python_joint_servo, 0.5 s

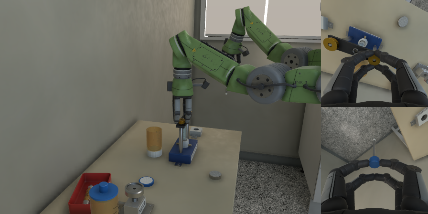R joints 25 -8 78 56 131 133 41, 537 -414 250, 31 -15 -94, 43 90 0, 17, tips 18 -16 131, 18 17 131, -18 5 130, -18 -6 130. L joints -16 -3 73 40 56 -141 13, 529 68 159, 1 -2 -100, -53 85 -2, 0, tips 19 7 145, 18 -9 145, -18 -6 144, -18 7 144. Torso joints 826. Base. Camera 119 941 519, 47 -83 -31, -87 -49 0
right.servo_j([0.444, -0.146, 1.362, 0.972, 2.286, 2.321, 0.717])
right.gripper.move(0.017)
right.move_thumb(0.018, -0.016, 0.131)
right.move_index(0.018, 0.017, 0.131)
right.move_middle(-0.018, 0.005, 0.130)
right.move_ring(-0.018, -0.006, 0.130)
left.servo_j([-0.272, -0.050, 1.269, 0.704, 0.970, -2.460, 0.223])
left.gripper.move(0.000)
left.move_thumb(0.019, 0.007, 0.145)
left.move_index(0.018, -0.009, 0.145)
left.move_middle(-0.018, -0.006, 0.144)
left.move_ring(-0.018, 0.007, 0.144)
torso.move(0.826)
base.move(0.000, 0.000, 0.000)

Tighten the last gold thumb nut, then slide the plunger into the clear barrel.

right.servo_j([0.443, -0.149, 1.365, 0.974, 2.285, 2.322, 0.716])
right.gripper.move(0.003)
right.move_thumb(0.018, -0.003, 0.124)
right.move_index(0.014, -0.006, 0.115)
right.move_middle(-0.018, -0.015, 0.115)
right.move_ring(-0.018, 0.014, 0.115)
left.servo_j([-0.271, 0.000, 1.097, 0.900, 1.086, -2.610, -0.867])
left.move_thumb(0.018, 0.005, 0.144)
left.move_index(0.018, -0.002, 0.142)
left.move_middle(-0.018, -0.001, 0.143)
left.move_ring(-0.018, 0.004, 0.143)
